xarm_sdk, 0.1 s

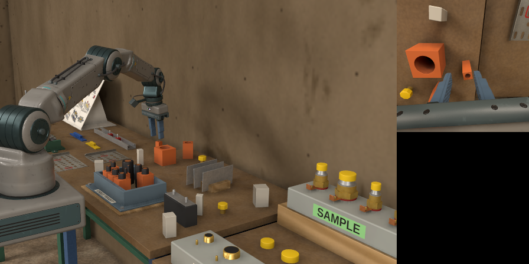R 666 393 93, 10 2 -99, -13 99 1, 39. Base. Camera -293 -1347 629, 53 81 -26, 84 -55 1
arm.set_servo_cartesian([665.8, 392.5, 93.4, 179.7, 5.9, -172.8])
arm.set_gripper_position(299)
base.move(0.0, 0.0, 0.0)

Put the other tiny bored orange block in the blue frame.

arm.set_servo_cartesian([678.9, 403.8, 92.0, 179.7, 6.6, -168.7])
